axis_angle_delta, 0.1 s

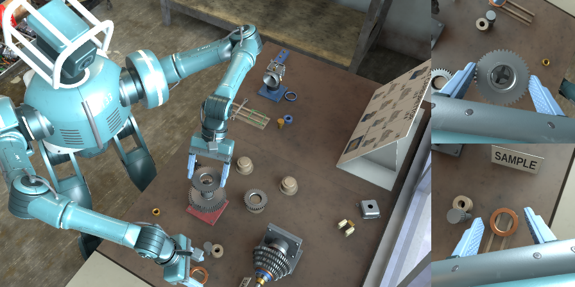R 618 86 53, 25 44 -86, 87 -50 0, 65. L 429 216 153, 34 -35 -87, -72 -69 0, 83. Base. Camera 1018 -89 1172, -53 30 -79, 49 87 0

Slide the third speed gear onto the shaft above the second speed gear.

right position: 0.0 0.0 0.0
left position: 0.4 -0.1 -0.1; rotation: -0.22 -0.39 0.89 1.1; gripper: 7.3
